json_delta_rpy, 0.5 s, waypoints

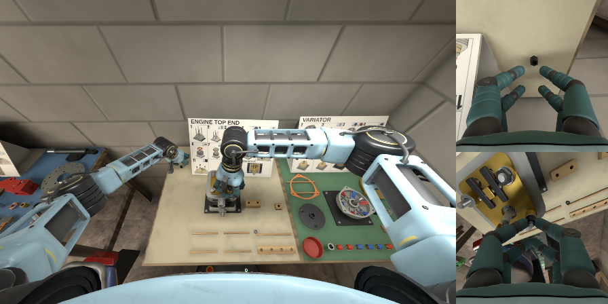R 352 0 1019, -16 7 -98, -43 -90 0, 7, tips 18 -12 130, 19 11 130, -19 5 128, -19 -5 128. L 604 256 845, 34 -2 -94, 6 100 0, 22, tips 19 19 131, 19 -19 131, -19 -19 131, -19 19 131. Base. Head 0 52. Camera 130 1 1527, 62 0 -79, 0 -100 0

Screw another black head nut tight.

{"right": {"position": {"x": 3.0, "y": 5.3, "z": 0.8}, "rotation": {"roll": 0.3, "pitch": -0.3, "yaw": -18.9}, "grip": 0.00, "thumb": {"thumb_x": 0.9, "thumb_y": 28.9, "thumb_z": -18.0}, "index": {"index_x": 0.0, "index_y": -40.9, "index_z": -31.8}, "middle": {"middle_x": 0.0, "middle_y": -34.0, "middle_z": -28.0}, "ring": {"ring_x": 0.0, "ring_y": 34.0, "ring_z": -28.0}}, "left": {"position": {"x": -0.5, "y": 0.6, "z": 0.2}, "grip": 0.20, "index": {"index_x": 0.0, "index_y": 0.1, "index_z": 0.1}, "middle": {"middle_x": 0.0, "middle_y": 0.1, "middle_z": 0.1}, "ring": {"ring_x": 0.0, "ring_y": -0.1, "ring_z": 0.1}}, "base": {"forward": -0.1, "left": 0.1, "turn_left": 0.0}}
